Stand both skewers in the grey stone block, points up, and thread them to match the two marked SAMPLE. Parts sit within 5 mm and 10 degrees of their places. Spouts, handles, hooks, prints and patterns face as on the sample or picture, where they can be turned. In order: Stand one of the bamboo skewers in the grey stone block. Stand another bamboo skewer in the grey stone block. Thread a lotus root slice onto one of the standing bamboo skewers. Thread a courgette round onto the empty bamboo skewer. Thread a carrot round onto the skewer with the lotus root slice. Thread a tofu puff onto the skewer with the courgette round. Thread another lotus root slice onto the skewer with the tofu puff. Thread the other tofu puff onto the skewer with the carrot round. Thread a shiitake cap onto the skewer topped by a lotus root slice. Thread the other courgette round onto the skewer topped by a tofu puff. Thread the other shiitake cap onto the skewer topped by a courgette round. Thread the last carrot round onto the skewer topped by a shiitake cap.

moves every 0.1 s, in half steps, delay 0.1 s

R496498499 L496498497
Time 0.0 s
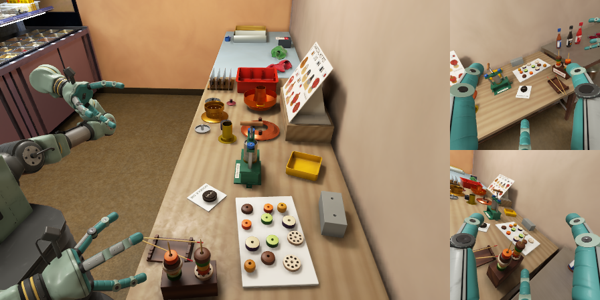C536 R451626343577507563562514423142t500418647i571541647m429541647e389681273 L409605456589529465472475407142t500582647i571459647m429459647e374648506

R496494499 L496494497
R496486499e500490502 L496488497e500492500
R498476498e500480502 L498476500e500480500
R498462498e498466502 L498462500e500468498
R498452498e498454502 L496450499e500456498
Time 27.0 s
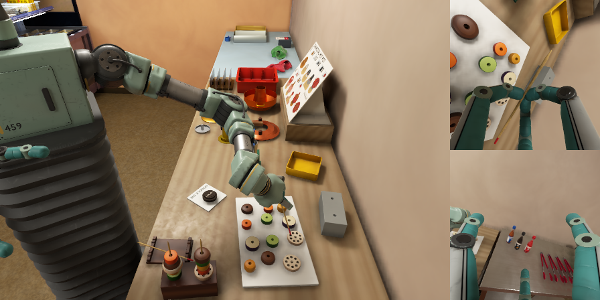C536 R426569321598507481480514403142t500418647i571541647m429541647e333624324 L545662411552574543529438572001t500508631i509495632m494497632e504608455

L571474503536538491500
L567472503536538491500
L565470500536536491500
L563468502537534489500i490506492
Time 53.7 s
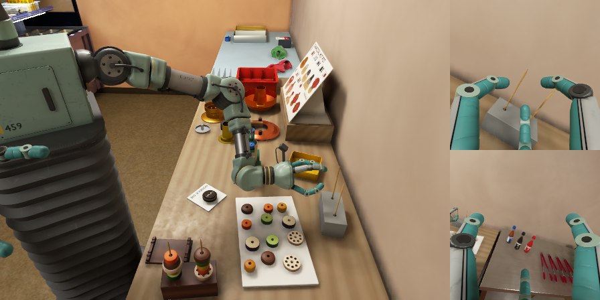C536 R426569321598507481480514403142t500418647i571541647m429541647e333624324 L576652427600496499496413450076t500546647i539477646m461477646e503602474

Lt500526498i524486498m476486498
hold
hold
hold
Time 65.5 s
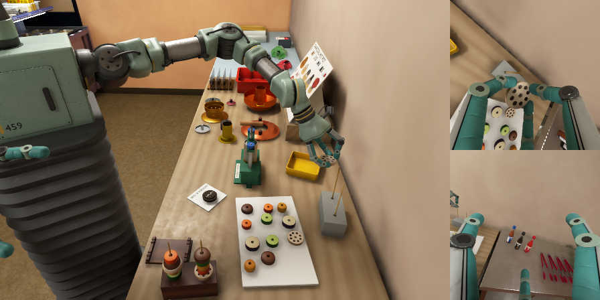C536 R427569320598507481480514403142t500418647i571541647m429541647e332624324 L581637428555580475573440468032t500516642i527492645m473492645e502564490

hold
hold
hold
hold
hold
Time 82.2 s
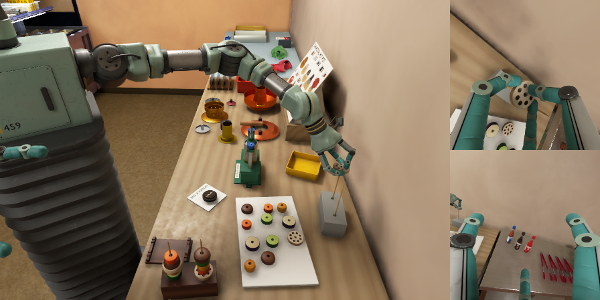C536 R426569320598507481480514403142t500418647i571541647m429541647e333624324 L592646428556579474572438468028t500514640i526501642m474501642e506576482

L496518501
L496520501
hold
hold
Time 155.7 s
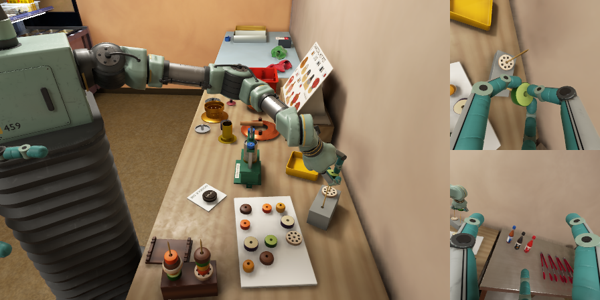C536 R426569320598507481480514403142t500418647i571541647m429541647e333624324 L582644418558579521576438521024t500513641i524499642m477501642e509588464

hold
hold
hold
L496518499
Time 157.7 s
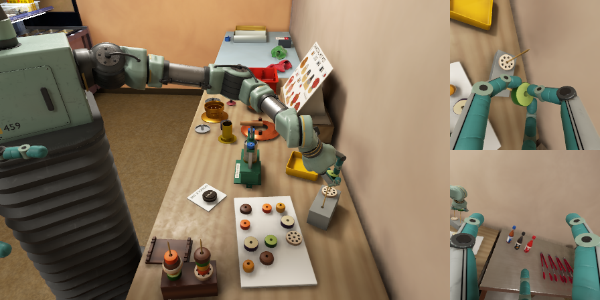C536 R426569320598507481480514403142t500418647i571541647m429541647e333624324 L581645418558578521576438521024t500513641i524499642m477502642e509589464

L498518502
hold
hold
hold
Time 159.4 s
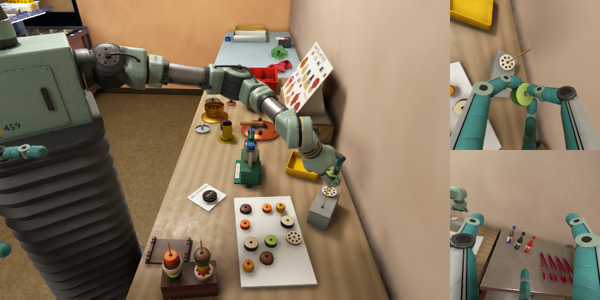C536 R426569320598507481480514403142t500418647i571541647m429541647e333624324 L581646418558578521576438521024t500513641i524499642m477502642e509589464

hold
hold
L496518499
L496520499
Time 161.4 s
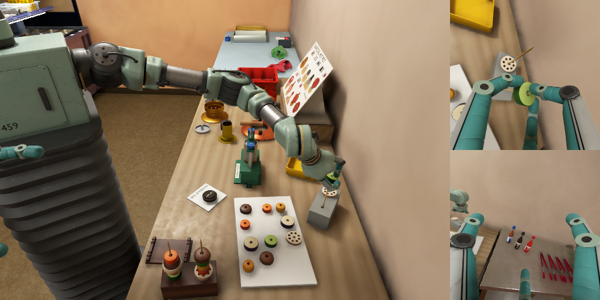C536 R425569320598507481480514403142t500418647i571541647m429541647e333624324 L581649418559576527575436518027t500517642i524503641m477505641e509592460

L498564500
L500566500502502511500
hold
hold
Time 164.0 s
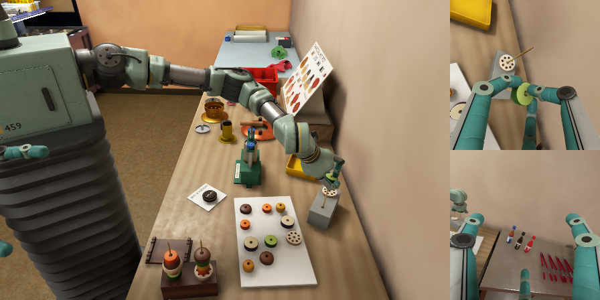C536 R426569321598507481480514403142t500418647i571541647m429541647e333624324 L581648418560576523574436520024t500513641i524500643m477502643e509590464

L505468505t500502500i502499500m499499500
L503474505t500504501i502499500m498499500
L503482507t500505501i502498500m497498500
L503490505t500513503i507492502m494489502
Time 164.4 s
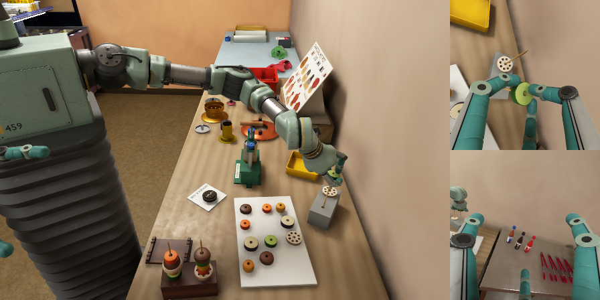C536 R426569321598507481480514403142t500418647i571541647m429541647e333624324 L583645418560577523574436520030t500516641i527498643m474500643e509589464

L505494505t500515504i505487503m495486503
Lt500513504i502488503m497487503
Lt500508503i499492502m499492502
Li498496501m500495501
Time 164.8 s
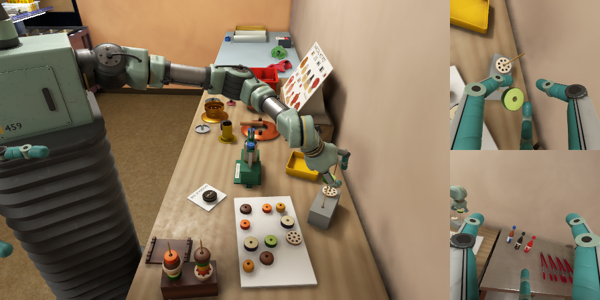C536 R426569321598507481480514403142t500418647i571541647m429541647e333624324 L584644419560577523574436520049t500531646i531486646m470487646e509589464

Lt500502500i499498500
Lt500502500
Li500499500
L495492503
L495486503
L496478501
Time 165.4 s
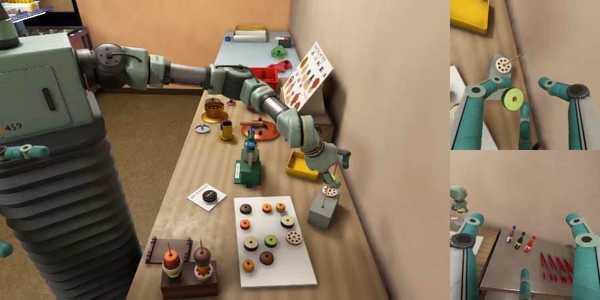C536 R426569321598507481480514403142t500418647i571541647m429541647e333624324 L584644419560576523574436520053t500534646i530483647m470483647e509589464

L498472502
L496474499t500492500i493504500m508504500
L494482501t500488500i489506500m511506500
L492490498t500488500m511506500
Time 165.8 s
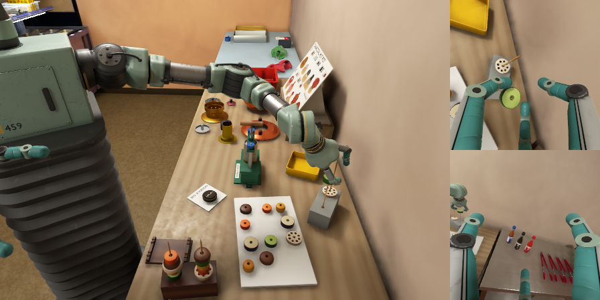C536 R426569321598507481480514403142t500418647i571541647m429541647e333624324 L584641419560576522574436520046t500531647i527484647m473485647e509587465

L490494500t500488500i489506500m511506500
L490496498t500493500i494503500m505503499
L490498500t500494498i492505497m509505496
L490498500t500497500i497502500m504502500
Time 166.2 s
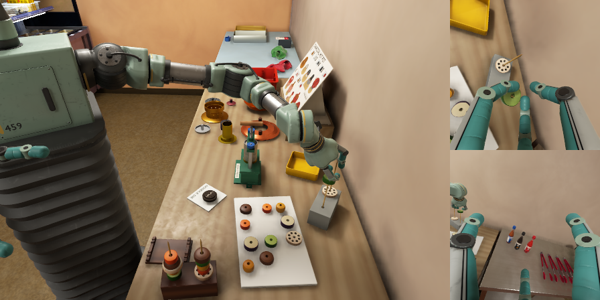C536 R426569321598507481480514403142t500418647i571541647m429541647e333624324 L583640419560576523574436520021t500518647i516491647m484491647e509587465

L488498500t500496499i494503498m505503498
L488498498t500489495i487508493m512507493
L488498498t500499500i499500500m501500500
L490498498t500494497i492504496m508505496
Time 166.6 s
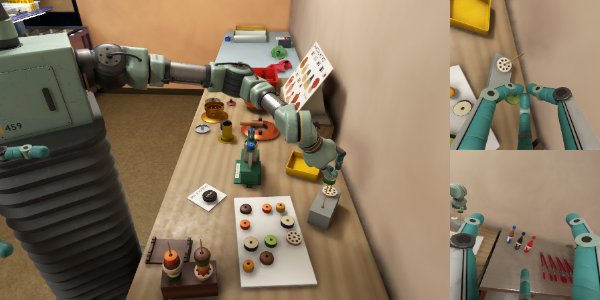C536 R426569321598507481480514403142t500418647i571541647m429541647e333624324 L582641419560576522574436520002t500510644i507496643m493496642e509587466

L490498498t500504503i505497504m495497504
L490498500t500497499i495503498m504502498
L490498500t500504503i504497503m495497503
L490498500i503498502
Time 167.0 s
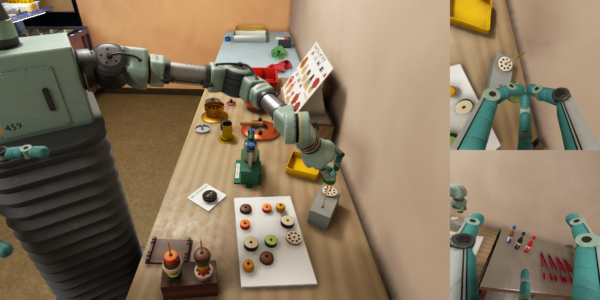C536 R426569321598507481480514403142t500418647i571541647m429541647e333624324 L580641418560576523574436520002t500510645i507496644m493496644e509587466

L492500500
L496504499
L498506502
L498506500
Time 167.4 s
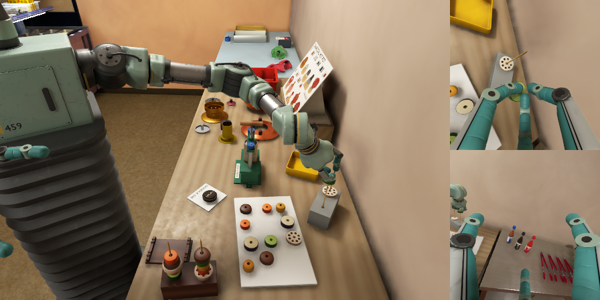C536 R426569321598507481480514403142t500418647i571541647m429541647e333624324 L580642418560576523574436520010t500514647i511493646m489494646e509587466

L496506501
L496504501
L496504501
L498506502m500499501
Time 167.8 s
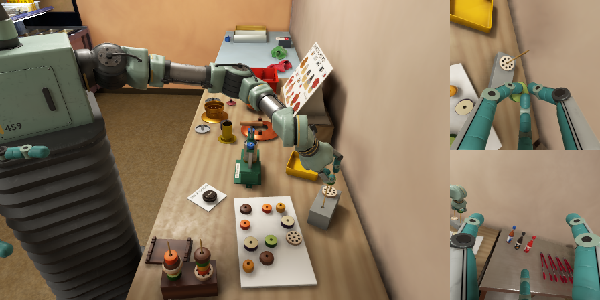C536 R426569321598507481480514403142t500418647i571541647m429541647e333624324 L580643418560576523574436520010t500514647i511493646m489495646e509588466

L498506502
L498508502m499497502
L498508500
L498508500i500498500m498495502
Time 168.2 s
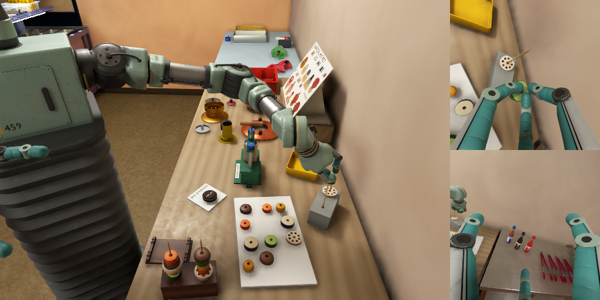C536 R426569321598507481480514403142t500418647i571541647m429541647e333624324 L580644418561576522574435520009t500514647i512495646m490497645e509588466

Li500497501m498493503
Li500496501m497492503
Li500495501m497491503
Lm497490503
Li500494501m497489503
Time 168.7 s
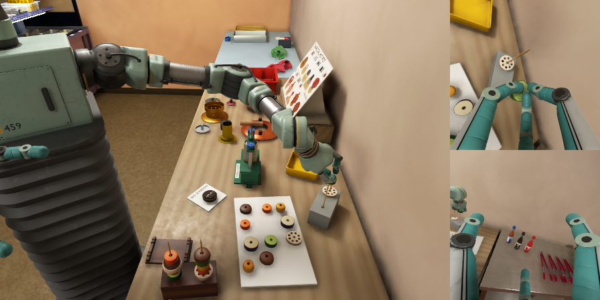C536 R426569321598507481480514403142t500418647i571541647m429541647e333624324 L580644418561576522574435520009t500514647i512496646m490498645e509588465

Lm496488503
L496508501i500494502m496488503
L496512501m496488503
L498516502i501494502
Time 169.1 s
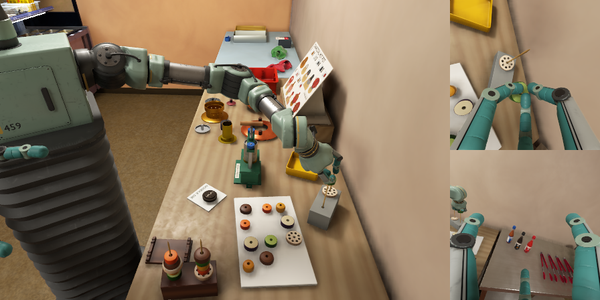C536 R426569321598507481480514403142t500418647i571541647m429541647e333624324 L580644418561576522574435520009t500514647i510494646m489495646e509588465

L498520502i502494502m496489503
L498522502m496488504
L496526501i503493503
L498528502i504492503m495487504
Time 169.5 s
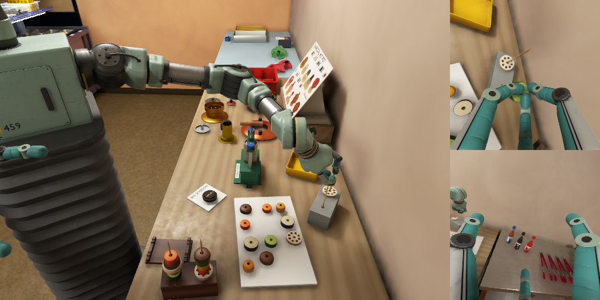C536 R426569321598507481480514403142t500418647i571541647m429541647e333624324 L580644418561576522573435520008t500514647i509495645m490495645e509589465

L498532502
L498532502i505491504m494486505
L498534502503500505500i506489505m493484506
L498538502m492483506
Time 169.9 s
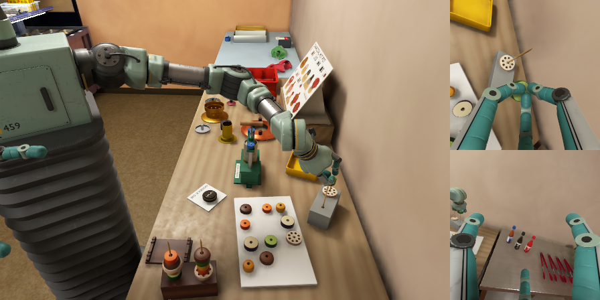C536 R425569320598507481480514403142t500418647i571541647m429541647e333624324 L580646418562575523573435520006t500514647i510498644m491497644e509589465

L498540500505500505500i506486506m491481507
L500542500505500505500i507485506m491480507
L498542500507500505500i507484506m490479507
L500542502i508483506m489478507
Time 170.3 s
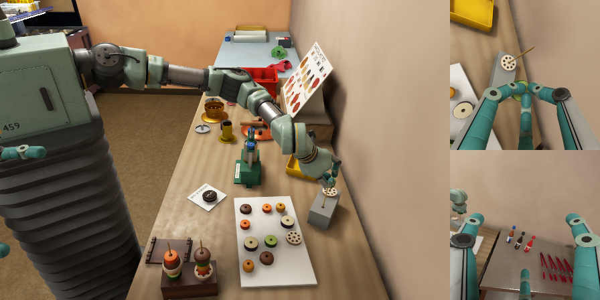C536 R425569320598507481480514403142t500418647i571541647m429541647e333624324 L580648418561575525573434519006t500514647i510498645m491498644e509591463

L498542502507502505500i508482506
L498542502i509481506m488477507
L498542502507502507500i509481506m487476507
L498542502i509480506
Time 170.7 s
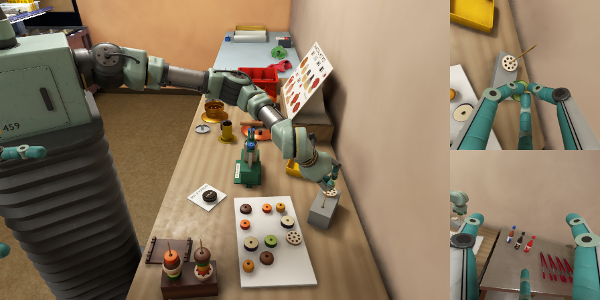C536 R425569320598507481480514403142t500418647i571541647m429541647e333624324 L580650418561575527574434516007t500514647i510496645m492496645e509592461

L498542502i510480506m486476507
L497540504503500505500m486476507
L497536504i510481506m485477507
Lm484477507
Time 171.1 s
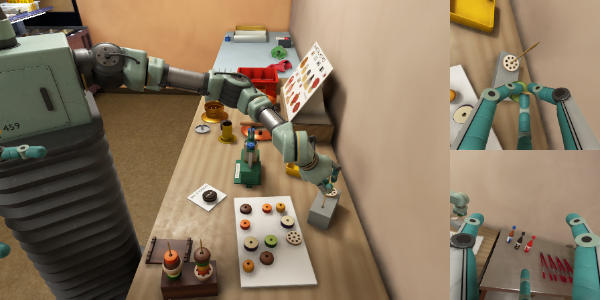C536 R425569320598507481480514403142t500418647i571541647m429541647e333624324 L580652418560575528574435515009t500514647i510493646m491493646e509593460

hold
Li510483505m484478506
Lm485479506
Lm485480506
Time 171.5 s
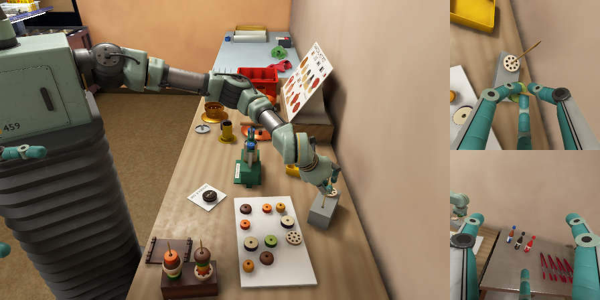C536 R426569320598507481480514403142t500418647i571541647m429541647e333624324 L580653418560575529574435515012t500514647i512491647m489492647e509594459

Li509485504
Lm485481505
Li508486504
L496526501i507487504
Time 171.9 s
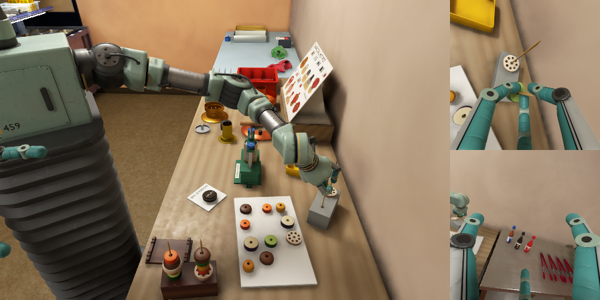C536 R426569320598507481480514403142t500418647i571541647m429541647e333624324 L580653418560575529575435515015t500514647i514491648m487491648e509594459

L496528501i506488503m487482504
L496534501i506489503m489483504
L496538501i505489503
L497540504m490483504
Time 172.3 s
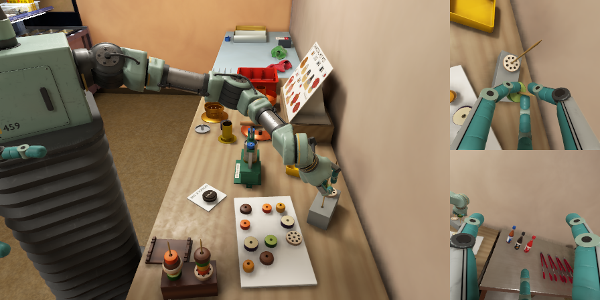C536 R425569320598507481480514403142t500418647i571541647m429541647e333624324 L580653418560575529574435515015t500514647i514492648m486492647e509594459

L497544504i504488503
L499546504m491481505
L499548504i503486503m492480505
L501546504i502485504
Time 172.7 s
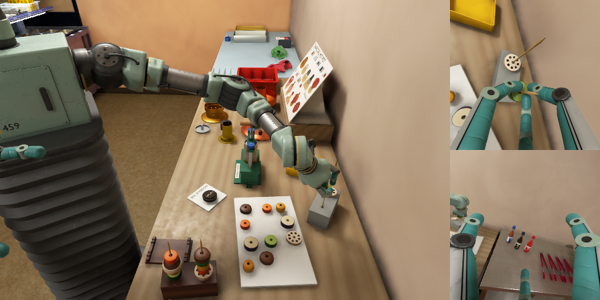C536 R425569320598507481480514403142t500418647i571541647m429541647e333624324 L580655418560575529574435515014t500514647i514495647m486495647e508595459

L499546504502502502500m493480505
L499544504i501484504m493479505
L499546504i501484503m494479505
L501546506501500504500m495479505
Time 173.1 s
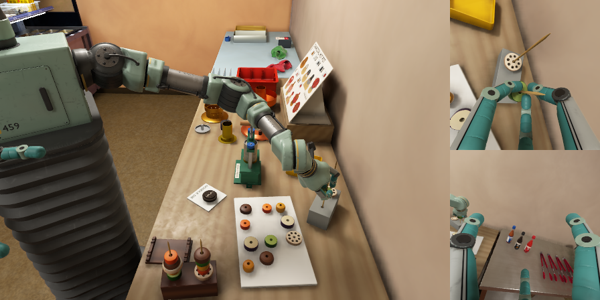C536 R425569320598507481480514403142t500418647i571541647m429541647e333624324 L580658418560574529574434514014t500514647i514495647m485494647e508596458

L501546506i500483503
L501546506m496479505
L501548506i499483502m496478504
L499548506m496478504
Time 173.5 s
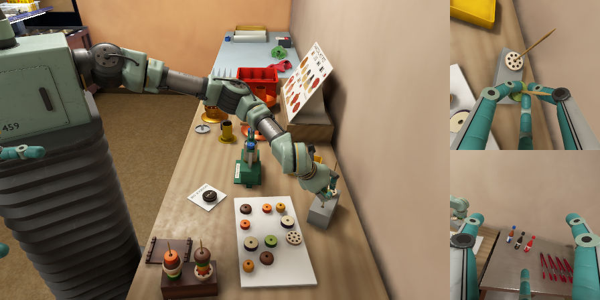C536 R425569320598507481480514403142t500418647i571541647m429541647e333624324 L580660418560574529574434514013t500514647i514494647m486495647e508597457

L499548506i499483502m496478504
L497544504i499483502
L497544504i499484502m496478503
L497544504
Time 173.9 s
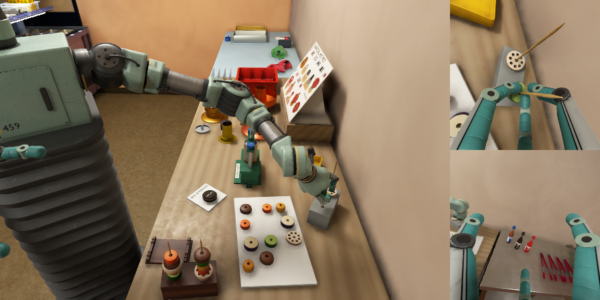C536 R425569320598507481480514403142t500418647i571541647m429541647e333624324 L581663418560574529574434514012t500514647i512492647m488493647e508599457

L495544503m496479503
L495544503
L495544503i499486502
L497544504m494481504
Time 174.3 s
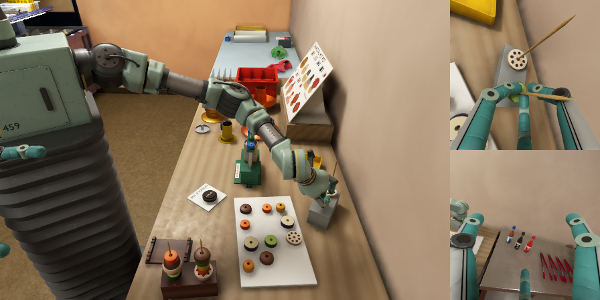C536 R425569320598507481480514403142t500418647i571541647m429541647e333624324 L581666418560574529574434514012t500514647i512492647m489492647e507600456

L497544504i500487502
L497544504m493481504
L497544504
L495544503i502487503m492481504
